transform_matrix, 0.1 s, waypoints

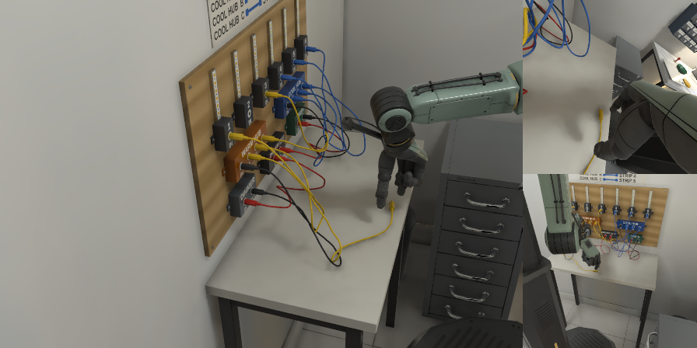R 301 129 62, 0 20 -98, 5 -98 -20, 49, tips 20 9 149, 19 102 150, 8 52 89, -13 48 79. Base. Camera -223 1051 780, 61 -59 -53, -72 -69 -6
matrix: 0.999 0.049 -0.003 0.301 0.048 -0.978 0.202 0.129 0.007 -0.202 -0.979 0.062; gripper: 0.049; thumb: 0.020 0.009 0.149; index: 0.019 0.102 0.150; middle: 0.008 0.052 0.089; ring: -0.013 0.048 0.079
base: 0.000 0.000 0.000

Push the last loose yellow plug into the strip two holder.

matrix: 0.998 0.055 -0.001 0.301 0.054 -0.978 0.200 0.129 0.010 -0.200 -0.980 0.033; thumb: 0.019 0.009 0.148; index: 0.019 0.102 0.149; middle: 0.008 0.052 0.090; ring: -0.013 0.048 0.080
base: 0.000 0.000 -0.001
